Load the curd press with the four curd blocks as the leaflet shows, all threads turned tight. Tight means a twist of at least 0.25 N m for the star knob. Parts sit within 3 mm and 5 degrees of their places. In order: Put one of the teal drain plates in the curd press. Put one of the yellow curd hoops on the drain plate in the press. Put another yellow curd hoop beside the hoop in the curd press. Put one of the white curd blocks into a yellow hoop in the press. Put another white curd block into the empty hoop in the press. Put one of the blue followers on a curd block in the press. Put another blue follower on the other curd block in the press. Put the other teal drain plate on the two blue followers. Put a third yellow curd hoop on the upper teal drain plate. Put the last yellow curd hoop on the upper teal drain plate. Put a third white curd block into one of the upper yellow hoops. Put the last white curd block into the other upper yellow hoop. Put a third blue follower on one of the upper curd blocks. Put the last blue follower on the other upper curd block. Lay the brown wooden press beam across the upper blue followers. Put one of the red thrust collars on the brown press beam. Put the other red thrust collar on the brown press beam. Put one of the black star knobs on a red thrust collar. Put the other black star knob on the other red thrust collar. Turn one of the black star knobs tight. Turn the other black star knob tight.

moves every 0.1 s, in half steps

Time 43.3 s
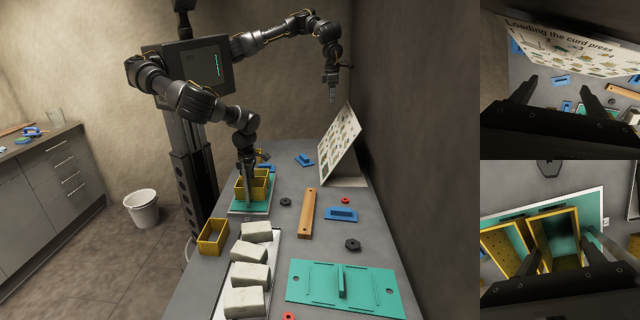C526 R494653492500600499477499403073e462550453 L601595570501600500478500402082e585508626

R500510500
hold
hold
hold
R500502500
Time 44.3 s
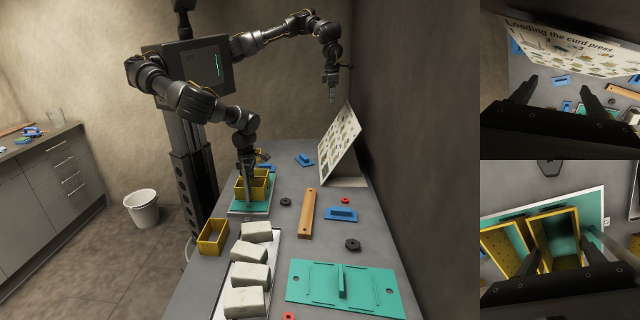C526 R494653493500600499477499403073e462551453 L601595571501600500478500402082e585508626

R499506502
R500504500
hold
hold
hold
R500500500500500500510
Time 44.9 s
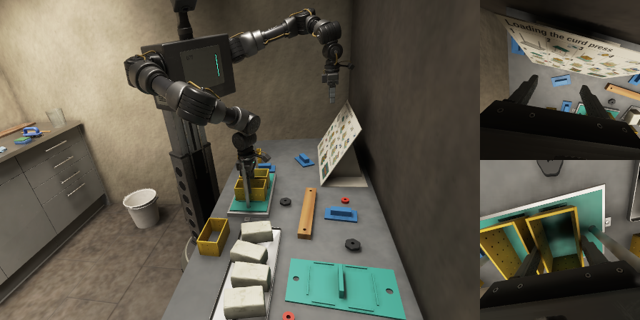C526 R494654493500600499477499403073e462551453 L601595570501600500478500402082e585508626

R500500500500500500509
hold
hold
R500498500
R500492500
R500480500
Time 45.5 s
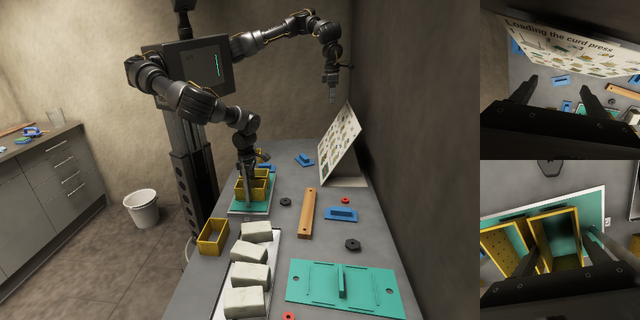C526 R494653493500600499478499403082e462551453 L601595570501600500478500402082e585508626

R498466499e504470495
R511456491
R537452472
R558452448
R566454423
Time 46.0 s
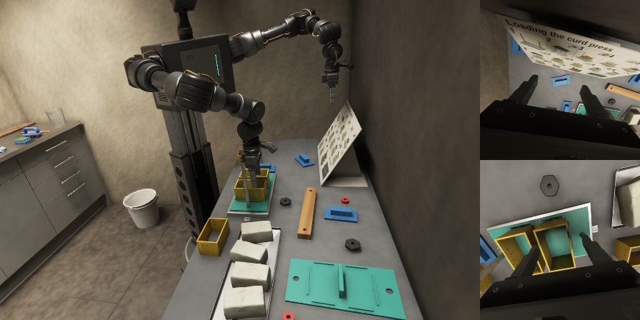C526 R503641485500600499478499403082e463542452 L601595571501600500478500402082e585508626

R554462400500502500500
R532476384500504500500
R508492374500508500500
R487504369500512500500
R469514372500516500500e453500470
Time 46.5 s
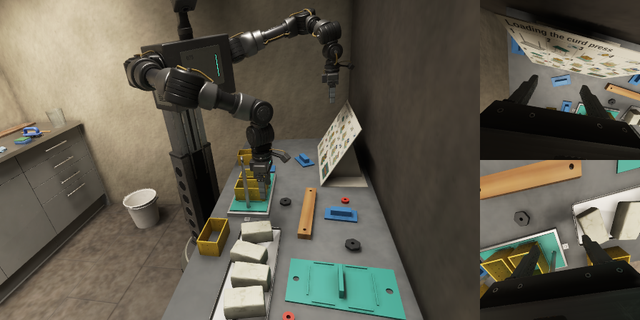C526 R507638455500600500471500404082e457536446 L601595570501600500478500402082e585508626

R458522374500518500500e453504472
R454526379498516499500
R449532382498516499500
R449536388500516500500
R452540398500514500500
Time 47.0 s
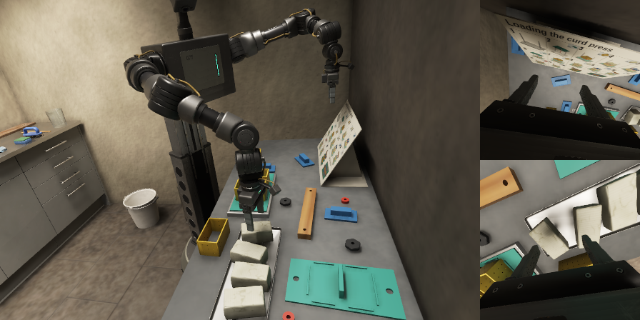C526 R495646424500600500457500410082e447540441 L601595570501600500478500402082e585508626

R460536411498512499500
R475528430498508499500
R485518451
R493510470
R496504486e503516505
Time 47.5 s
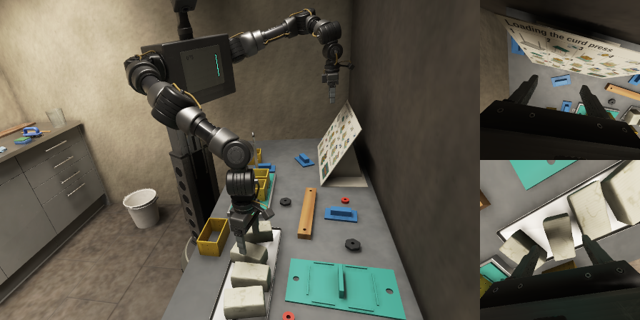C526 R490651409500600500453500412082e447548442 L601595570501600500478500402082e585508626

R499502496500502500500
hold
hold
R499500502
hold
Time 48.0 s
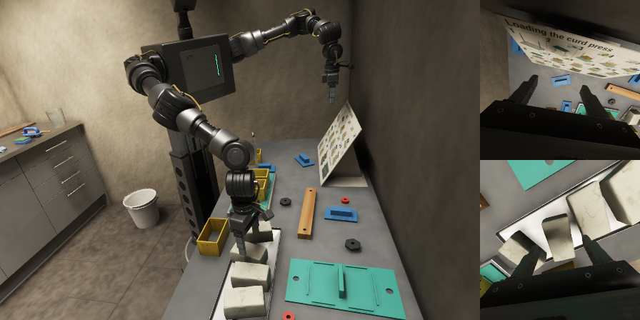C526 R490652409500600500452500412082e448550443 L601595570501600500478500402082e585508626

hold
hold
R497504503500498500490
R494510504
R489520507
R489528509
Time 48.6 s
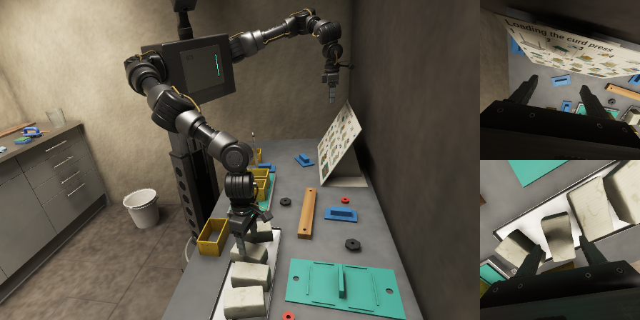C526 R488655410500600500453500412072e447551442 L601595570501600500478500402082e585508626

R492532506
R497528501
R500520500
R499512502
R500504500
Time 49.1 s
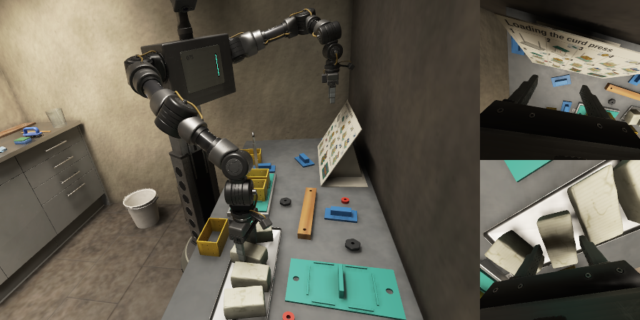C526 R488660411500600500453500412072e447555444 L601595570501600500478500402082e585508626

R500502500
hold
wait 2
R500500500500500500497
R500500500500500500496
hold
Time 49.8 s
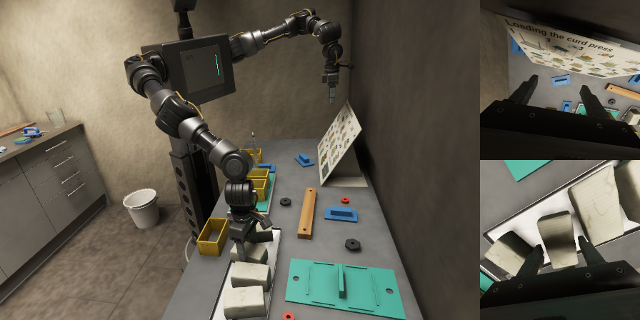C526 R488660411500600500453500412068e448556444 L601595570501600500478500402082e585508626

R498500499500500500497
hold
R500498500500500500497
hold
R500500500500500500497
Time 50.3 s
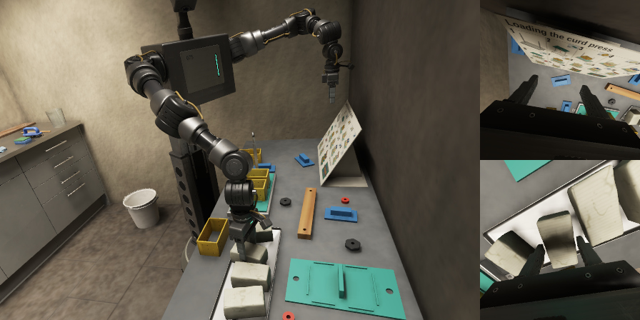C526 R488660411500600500453500412059e448556444 L601595570501600500478500402082e585508626

hold
R500500500500500500497
hold
R500498500500500500497
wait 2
R499496502
